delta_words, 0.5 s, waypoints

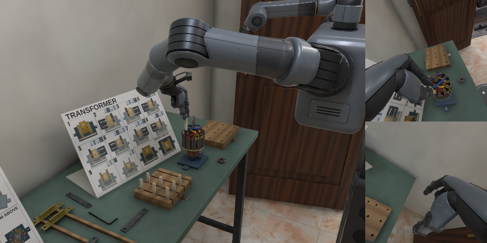R 210 387 1470, 0 100 0, -81 0 59, 50, tips 16 1 124, 28 91 126, 6 44 75, -13 40 66. L 7 487 1111, 24 97 -11, -19 -6 -98, 0, tips 16 -34 123, 24 -49 124, 6 -45 63, -14 -43 56. Base. Camera 704, 0 42 91, 100 0 0

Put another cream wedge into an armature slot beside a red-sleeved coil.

R right 0 close 1t500500500i500500500m500500500r500500500 L right 1 down 9 tipaway 0 open 1t503491497i500503499m500500500r500500500 B500500500
